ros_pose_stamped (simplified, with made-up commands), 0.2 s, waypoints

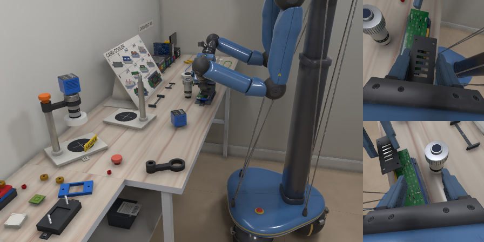R 412 -94 105, 31 71 -63, 92 -40 0, 68. L 372 41 93, -14 -71 -69, -98 19 0, 51. Base. Camera 387 1491 646, 7 -89 -45, -100 -7 -2
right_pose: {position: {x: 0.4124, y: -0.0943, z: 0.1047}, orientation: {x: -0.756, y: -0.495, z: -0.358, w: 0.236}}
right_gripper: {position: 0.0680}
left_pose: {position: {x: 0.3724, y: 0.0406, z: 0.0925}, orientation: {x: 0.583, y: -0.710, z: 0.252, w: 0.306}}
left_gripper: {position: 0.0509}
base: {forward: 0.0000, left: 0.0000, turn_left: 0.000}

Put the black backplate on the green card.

right_pose: {position: {x: 0.4123, y: -0.0943, z: 0.1048}, orientation: {x: -0.756, y: -0.495, z: -0.358, w: 0.236}}
left_pose: {position: {x: 0.3717, y: 0.0401, z: 0.0926}, orientation: {x: 0.579, y: -0.711, z: 0.250, w: 0.309}}
left_gripper: {position: 0.0449}
